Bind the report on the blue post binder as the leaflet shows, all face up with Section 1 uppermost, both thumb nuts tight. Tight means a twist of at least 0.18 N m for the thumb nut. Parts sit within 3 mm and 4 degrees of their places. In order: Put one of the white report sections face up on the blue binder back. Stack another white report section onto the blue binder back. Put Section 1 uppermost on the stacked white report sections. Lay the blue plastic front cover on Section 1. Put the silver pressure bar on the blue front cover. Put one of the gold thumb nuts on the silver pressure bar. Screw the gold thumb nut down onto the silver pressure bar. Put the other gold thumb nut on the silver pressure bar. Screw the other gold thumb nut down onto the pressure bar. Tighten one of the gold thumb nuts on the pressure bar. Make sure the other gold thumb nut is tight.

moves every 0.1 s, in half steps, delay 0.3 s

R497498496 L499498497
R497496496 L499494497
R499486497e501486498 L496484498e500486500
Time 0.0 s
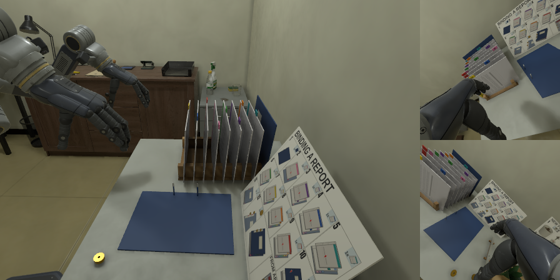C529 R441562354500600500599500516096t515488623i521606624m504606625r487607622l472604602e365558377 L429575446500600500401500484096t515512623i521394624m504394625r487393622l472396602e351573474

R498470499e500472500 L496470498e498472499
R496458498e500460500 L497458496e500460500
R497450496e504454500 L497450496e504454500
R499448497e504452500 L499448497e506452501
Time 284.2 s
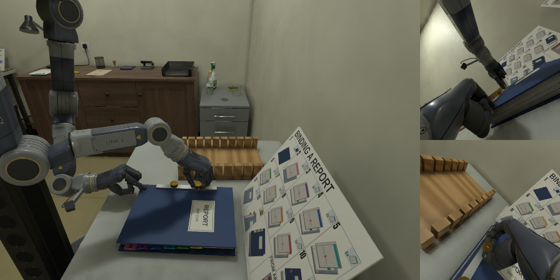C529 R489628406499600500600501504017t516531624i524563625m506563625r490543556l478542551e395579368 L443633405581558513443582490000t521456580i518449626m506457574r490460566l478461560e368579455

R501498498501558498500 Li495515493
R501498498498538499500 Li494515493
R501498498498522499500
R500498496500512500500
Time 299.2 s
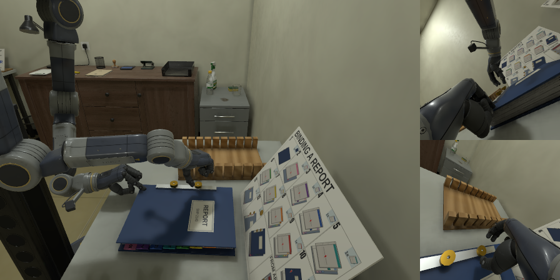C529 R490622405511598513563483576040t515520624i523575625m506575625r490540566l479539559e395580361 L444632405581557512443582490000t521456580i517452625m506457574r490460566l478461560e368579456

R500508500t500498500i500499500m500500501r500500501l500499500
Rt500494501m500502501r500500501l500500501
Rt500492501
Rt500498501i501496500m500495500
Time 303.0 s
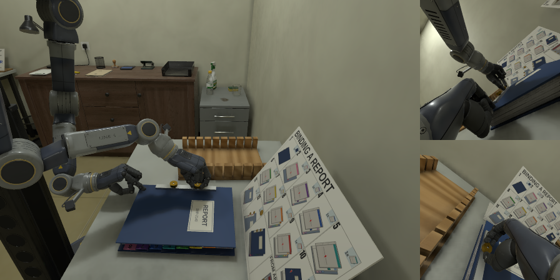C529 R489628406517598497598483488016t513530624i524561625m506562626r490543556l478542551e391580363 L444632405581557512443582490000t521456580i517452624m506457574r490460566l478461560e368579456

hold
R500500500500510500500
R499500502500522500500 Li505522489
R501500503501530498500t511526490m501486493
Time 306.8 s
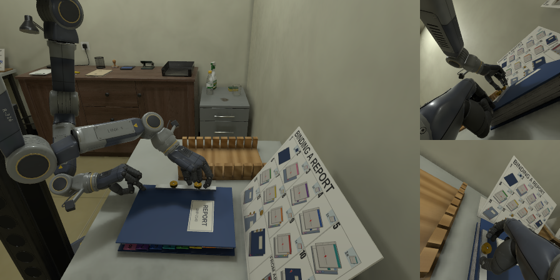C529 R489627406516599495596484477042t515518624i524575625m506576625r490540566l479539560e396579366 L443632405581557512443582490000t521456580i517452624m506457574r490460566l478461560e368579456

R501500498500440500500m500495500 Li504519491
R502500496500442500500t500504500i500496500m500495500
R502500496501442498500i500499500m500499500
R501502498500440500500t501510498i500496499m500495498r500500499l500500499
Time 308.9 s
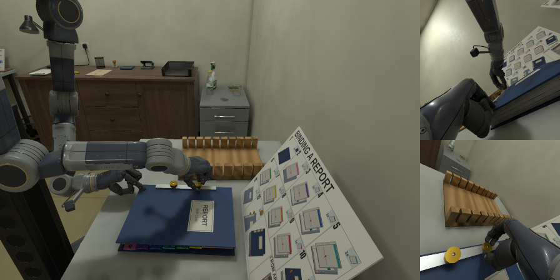C529 R489627405512598513566482573017t515531624i523564624m506563624r490540557l479541551e393580361 L443632405581557512443582490000t521456580i517452625m506457574r490460566l478461560e368579456

R501502503500538500500t507525490i499491497m499488495r500501499
R501502503500538500500
R500502504500538500500t509525490m500490496
R500502504500538500500
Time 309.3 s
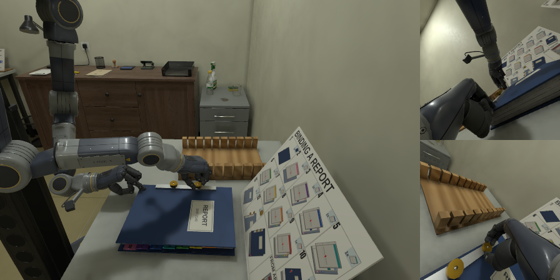C529 R489627406515598509583483553016t511531623i523563624m506563624r490542556l478542551e388580361 L443632405581557512443582490000t521456580i517452625m506457574r490460566l478461560e368579455

R500504504500538500500t511525490
R500504504500538500500
R501504503499538502500
R502506505499538502500t511524490i498494498m499489495
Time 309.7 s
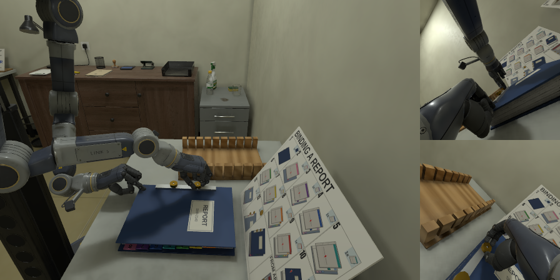C529 R489627406517598505594483528015t510532623i524562624m506562624r490543556l478542550e386580360 L443632405581557512443582490000t521456580i517452625m506457574r490460566l478461560e368579455

R502506505498536499500
R503508504498534499500t513524491i498495499m499488495
R504508502500528500500
R504508502t514521492
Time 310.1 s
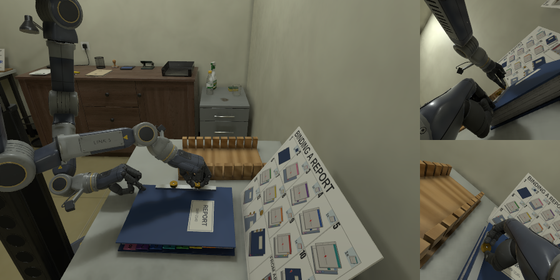C529 R488627406517599501599483501013t510533623i524560623m506563624r490543556l478542550e388580362 L443632405581557512444582490000t521456580i517452625m506457574r490460566l478461560e368579455

Rt505512496i499495499m501493497l500500501 Li504521490
R504510505500502500500t505513495i499494498m500492496r500500501
hold
Rt505515494m500491496 Li504520491
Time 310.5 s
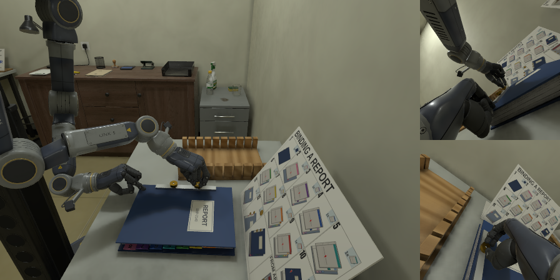C529 R488626405517598497597482483007t512539621i523561624m505561624r490543556l478542550e391580363 L443632405581557512444582490000t521456580i517452625m506457574r490460566l478461560e368579455

R503506504
R504494502t505507498i500497499m501495498r500499502l501498502 Li504519491
R503482504t503497502i501501501m501500500r500499504l501497505
R503470504t503492503i501503501m500502501r500498505l501498507
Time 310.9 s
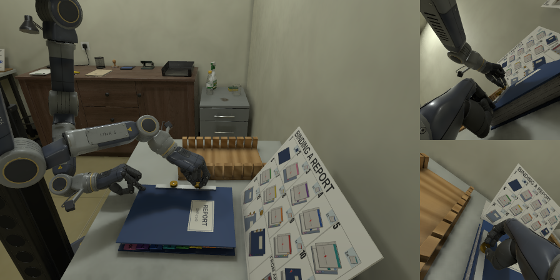C529 R488626406517598497597483483007t512539621i523560624m505561624r490543557l478542551e392580364 L443632405581557512444582490000t521456580i517453624m506457574r490460566l478461560e368579455

R501472503t502492503
R500488500t500495502i500502501m500502501r500500502
R500496500r500500502l500500502
Rr500500502
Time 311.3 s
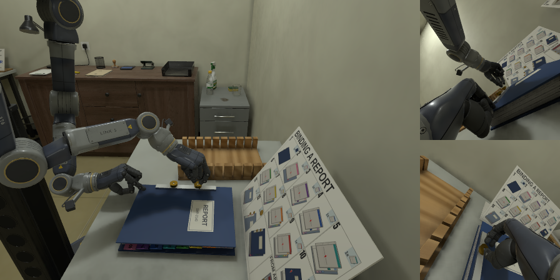C529 R489622406517598497597483483014t515533624i524562625m506562625r490541561l479539557e392580364 L444632405581557512444582490000t521456580i517453624m506457574r490460566l478461560e368579456

Rr500500502
Rt500495500i500505500m500506500r500500502 Li504518491
Rt500488500i500512500m500512500
Rm500511500
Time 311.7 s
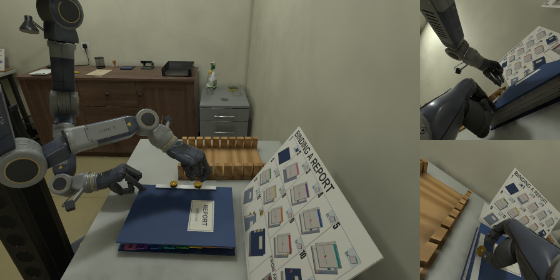C529 R489621406517598497597482482018t515530625i524564626m506563625r490541564l479539560e392580364 L443632405581557512444582490000t521456580i517453624m506457574r490460566l478461560e368579456

Rt500493499
hold
hold
hold
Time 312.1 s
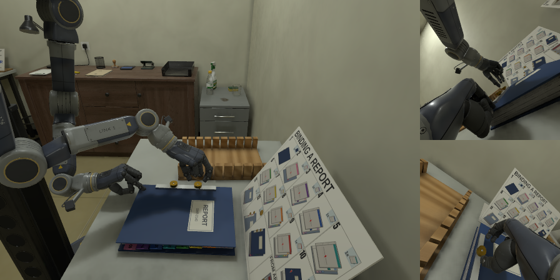C529 R489621406517598497597482482041t515519625i524575626m506575625r490541566l479539560e392580364 L443632405581557512443582490000t521456580i517452625m506457574r490460566l478461560e368579456

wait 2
R500498500
R500498500500498500500
R500500500500490500500
R500500500500480500500
R499500497500468500500
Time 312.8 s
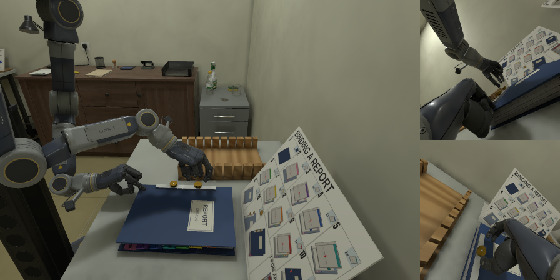C529 R489621406517598497597482482042t515518624i524575626m506575625r490541566l479539560e392580364 L443632405581557512443582490000t521456580i517452625m506457574r490460566l478461560e368579456

R499502497500460500500 Li504519491
R499502497500452500500
R500500500500448500500
R501498498500446500500
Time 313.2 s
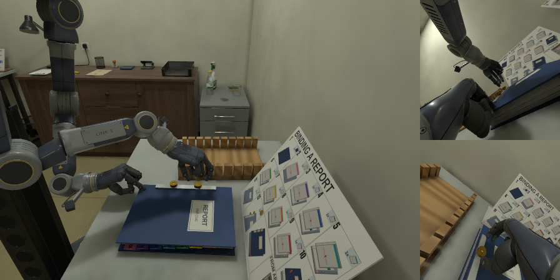C529 R489621406518598499598482498042t515518624i524575626m506575625r490541566l479539560e389580362 L443632405581557512443582490000t521456580i517452625m506457574r490460566l478461560e368579456

R502500496500446500500
R501500498500446500500
R500500500500448500500
R502498501500454500500
